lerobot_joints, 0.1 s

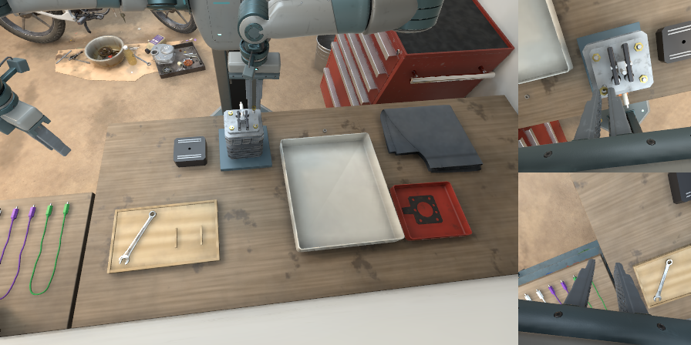R joints 126 67 -115 94 -76 97 -124, 559 -510 226, 0 0 -100, 52 85 0, 33. L joints 112 20 -94 120 -70 83 92, 445 17 201, 0 0 -100, -11 -99 0, 12. Torso joints 671. Base. Camera 973 -44 813, -43 7 -90, 12 99 2
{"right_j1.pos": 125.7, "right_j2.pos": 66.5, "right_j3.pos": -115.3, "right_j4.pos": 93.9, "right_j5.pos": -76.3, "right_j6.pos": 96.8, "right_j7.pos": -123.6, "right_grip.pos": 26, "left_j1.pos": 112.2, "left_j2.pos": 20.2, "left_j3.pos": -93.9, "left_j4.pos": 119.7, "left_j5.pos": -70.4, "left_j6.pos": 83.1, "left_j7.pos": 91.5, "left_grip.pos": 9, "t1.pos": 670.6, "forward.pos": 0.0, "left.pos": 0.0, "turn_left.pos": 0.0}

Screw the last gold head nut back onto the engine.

{"right_j1.pos": 125.7, "right_j2.pos": 66.5, "right_j3.pos": -115.3, "right_j4.pos": 93.9, "right_j5.pos": -76.3, "right_j6.pos": 96.8, "right_j7.pos": -123.6, "right_grip.pos": 26, "left_j1.pos": 111.7, "left_j2.pos": 20.1, "left_j3.pos": -94.4, "left_j4.pos": 119.9, "left_j5.pos": -71.1, "left_j6.pos": 82.6, "left_j7.pos": 91.8, "left_grip.pos": 0, "t1.pos": 670.5, "forward.pos": 0.0, "left.pos": -0.2, "turn_left.pos": 0.0}
